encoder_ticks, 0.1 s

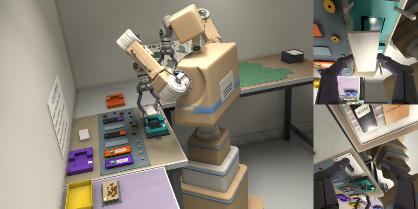R joints 143 43 -124 103 -73 44 -45, 371 -288 184, -6 23 -97, -97 -24 0, 68, tips 0 -43 146, 0 42 147. L joints 138 -3 -121 109 -56 51 -117, 269 125 114, -25 24 -94, -68 -73 -1, 45, tips 0 31 146, 0 -31 147. Torso joints 397. Base. Camera -634 1449 810, 50 -77 -39, -86 -49 -12
3673,2534,632,3226,1214,2552,1536,68,0,-43,146,0,42,147,3616,2009,677,3287,1413,2624,717,45,0,31,146,0,-31,147,397,0,0,2048

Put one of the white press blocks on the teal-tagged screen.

3672,2533,633,3225,1215,2552,1536,69,0,-43,146,0,42,147,3561,1969,674,3315,1439,2542,711,31,0,23,144,0,-21,145,397,0,0,2048
